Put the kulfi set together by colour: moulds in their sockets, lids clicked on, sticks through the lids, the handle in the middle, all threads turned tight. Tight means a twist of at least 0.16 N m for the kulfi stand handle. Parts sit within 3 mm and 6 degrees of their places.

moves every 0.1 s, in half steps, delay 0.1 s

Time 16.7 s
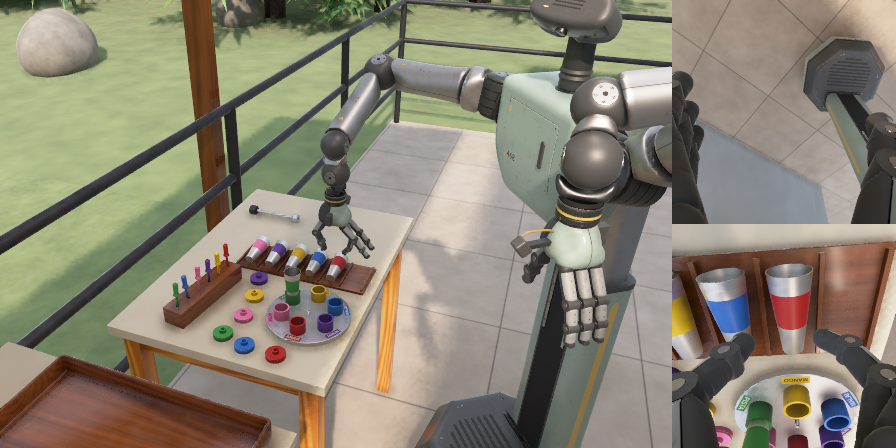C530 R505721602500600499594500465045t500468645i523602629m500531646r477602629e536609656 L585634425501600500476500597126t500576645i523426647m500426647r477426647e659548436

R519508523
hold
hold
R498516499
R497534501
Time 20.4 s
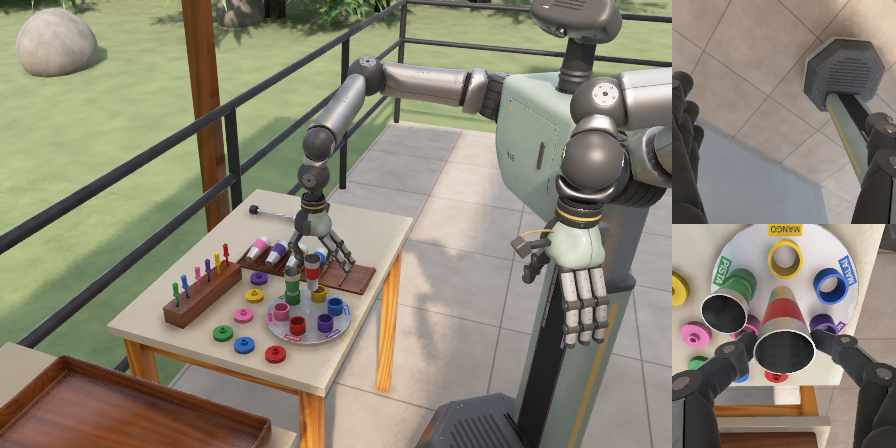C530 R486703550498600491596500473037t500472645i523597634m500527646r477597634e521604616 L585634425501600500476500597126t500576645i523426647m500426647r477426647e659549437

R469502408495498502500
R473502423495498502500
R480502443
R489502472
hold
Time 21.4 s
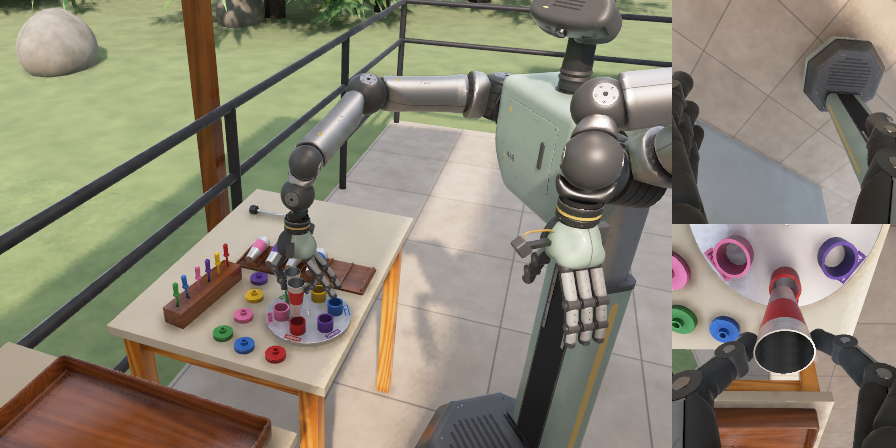C530 R479704531497599488597500474037t500472645i523597634m500527646r477597634e521607598 L585634424501600500476500597126t500576645i523426647m500426647r477426647e660549437

R506518500i500496503r500496503
R506528500t500504499i500496503r500496503e500514489
R506528502i500496503r500496503e500510489
R504528501e501514487
R500532500501500496500e502524477 Le495498502
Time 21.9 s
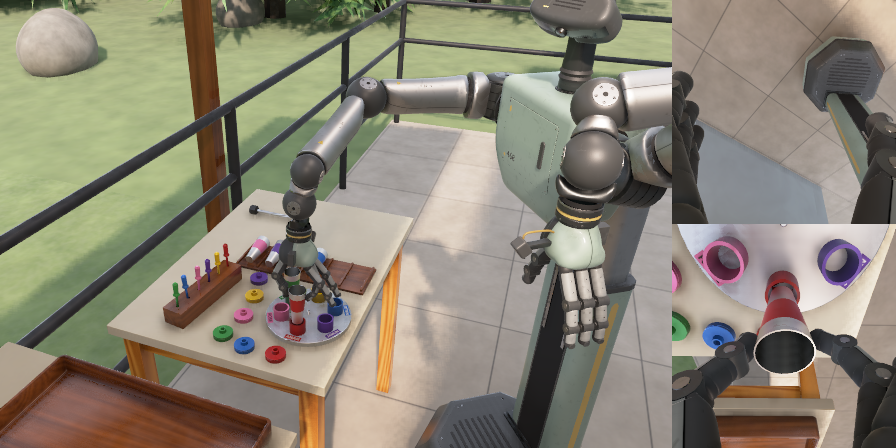C530 R480712531497599488597500474036t500472645i523592637m500526646r477592637e521610596 L585634424501600500476500597126t500576645i523426647m500426647r477426647e659548436

R497530501
R501524503
R501512503500500500500
hold
hold
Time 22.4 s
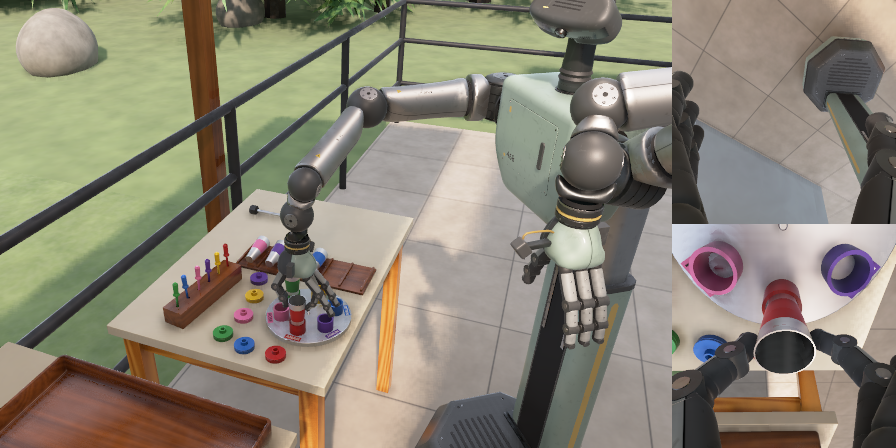C530 R480717531499599489597498474036t500472645i523592638m500526646r477592638e521614593 L585634425501600500476500597126t500576645i523426647m500426647r477426647e660548437

hold
hold
hold
R500498504
hold
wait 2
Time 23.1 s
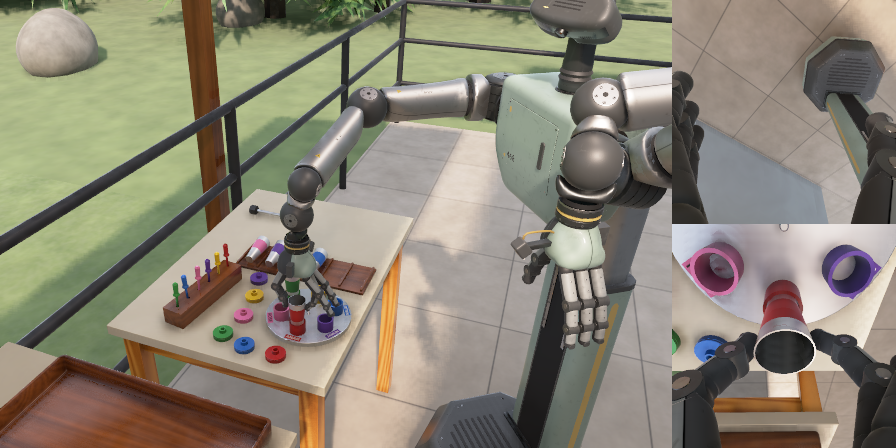C530 R479717531499599489597498474037t500472645i523592638m500527646r477592638e521614593 L585634424501600500476500597126t500576645i523426647m500426647r477426647e659548437

Rt500502500m500498500
Rt500499500m500499500
Rm500501500
Rt500499500
Rt500499500m500501500
Rt500498500m500502500
Rt500497500m500503500
Rt500497500i500503498r500503498
Ri500506495r500506495
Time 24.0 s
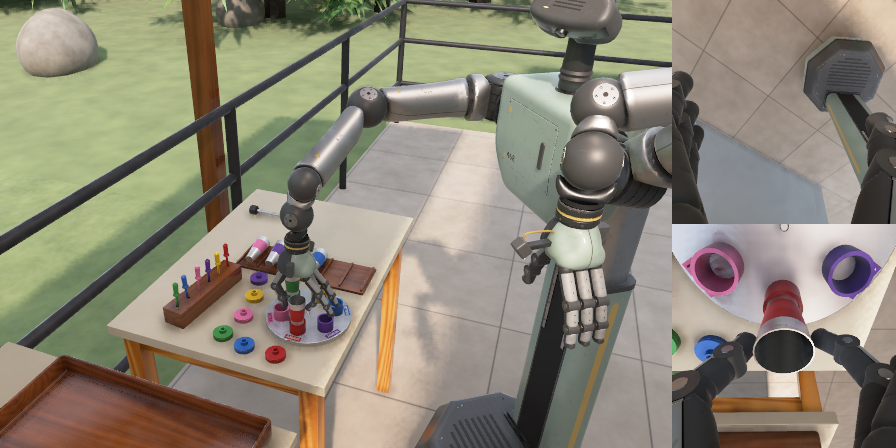C530 R479717531499599489597498474042t500469645i523592638m500530647r477592638e521614593 L585634424501600500476500597126t500576645i523426647m500426647r477426647e659548437

Ri500508494r500508494
R502486505i500507494r500507494
R502464507i500505496r500505496
R497450525503500499500i500503497r500503497
R492452553504502500500
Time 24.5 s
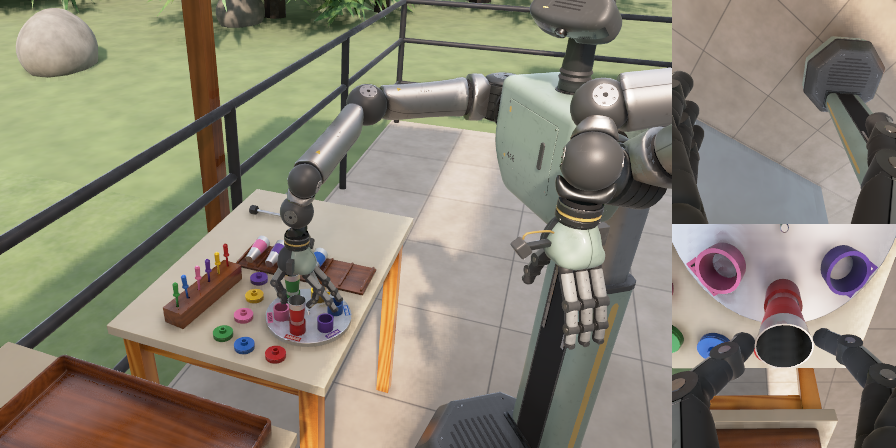C530 R479712532499599489597499474045t500468645i523601630m500531646r477601630e521610596 L585634424501600500476500597126t500576645i523426647m500426647r477426647e659548437

R486464580504502500500
R482480596505502498500
R479492601508502497500i500501500r500501500
R481500602508502497500
R482504600507504498500
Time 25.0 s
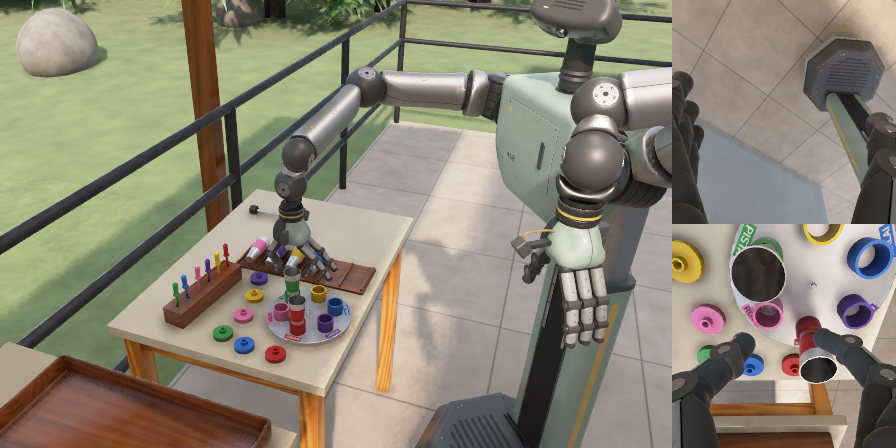C530 R474706558500600496596498472045t500468645i523603628m500531647r477603628e520605611 L585634425501600500476500597126t500576645i523426647m500426647r477426647e659548437

R481508602507504498500e504494540
R479510601507502498500
R479512601507502498500
R481516602509504499500
R482518600509504499500
